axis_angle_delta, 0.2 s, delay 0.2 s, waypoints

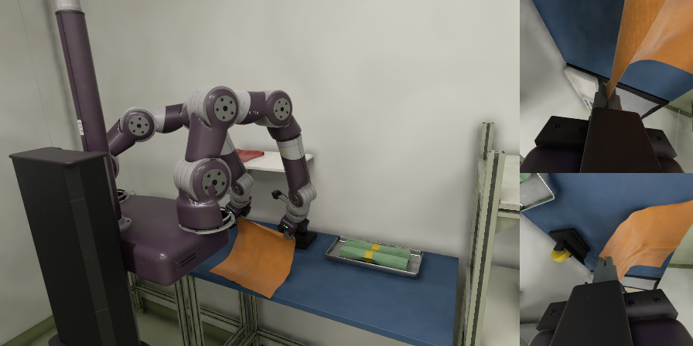R 433 -211 963, 38 42 -82, -92 17 -34, 2. L 473 34 962, 38 46 -80, -93 16 -34, 6. Base. Camera -502 -695 1480, 82 51 -27, 51 -86 -6

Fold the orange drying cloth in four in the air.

right position: 0.0 0.0 0.0; rotation: -0.59 -0.60 -0.53 0.1; gripper: 0.0
left position: 0.0 0.0 0.0; rotation: -0.12 0.92 0.37 0.7; gripper: 0.0
base: 0.0 0.0 0.0
